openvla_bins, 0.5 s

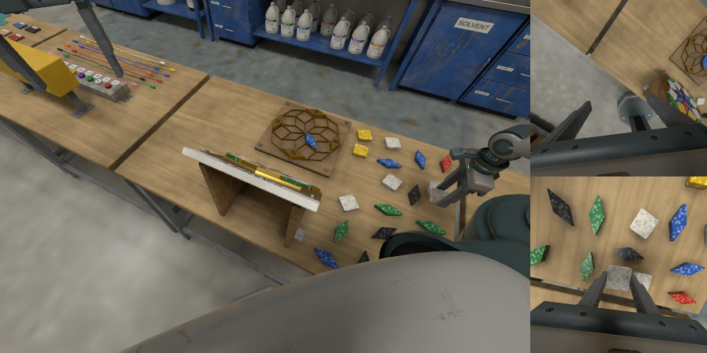R 577 62 745, 0 54 84, 36 -78 51, 53. L -359 -194 441, 0 55 84, 94 -29 19, 128. Base. Head -20 57. Camera 735, 0 -54 -84

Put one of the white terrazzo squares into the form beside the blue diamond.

52 81 156 128 119 116 86 128 128 128 128 128 128 255 128 128 128 128 128
